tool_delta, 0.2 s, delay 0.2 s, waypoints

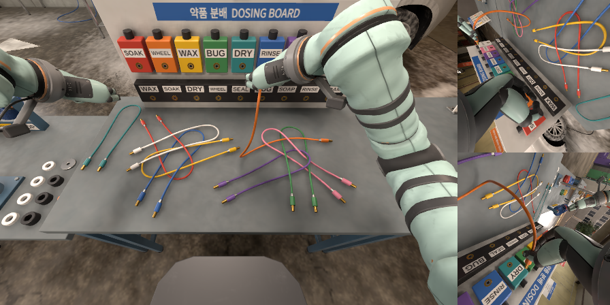R 81 211 364, 10 46 88, -95 30 -4, 1, tips 21 38 102, 15 53 92, 3 51 106. L -300 249 341, -42 59 69, -91 -27 -32, 0, tips 15 -31 90, 15 -47 91, 5 -36 63. Base. Head 0 45. Camera 1328, 0 81 58, 100 0 0

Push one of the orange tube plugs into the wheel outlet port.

R529592566497504500499t498525484i501493498m501492497 L501501500499501499501t499501500i500500500m500500500 B501500500 E499500
